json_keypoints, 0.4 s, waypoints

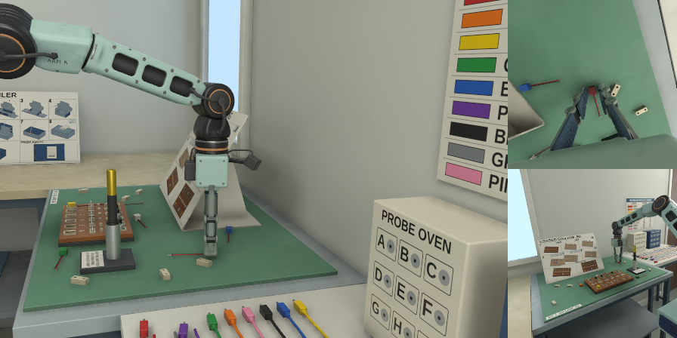R 625 -77 36, 0 0 -100, -22 -98 0, 26. Base. Camera 396 -974 374, 33 92 -20, 94 -33 3
{"arm": {"points": [625.3, -76.8, 155.8, 630.2, -54.9, 35.7, 620.2, -99.8, 35.9]}, "base": [0.0, 0.0, 0.000]}

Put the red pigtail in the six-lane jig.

{"arm": {"points": [624.9, -77.6, 155.8, 628.2, -64.7, 35.8, 622.3, -90.0, 35.7]}, "base": [-0.3, 0.3, 0.000]}
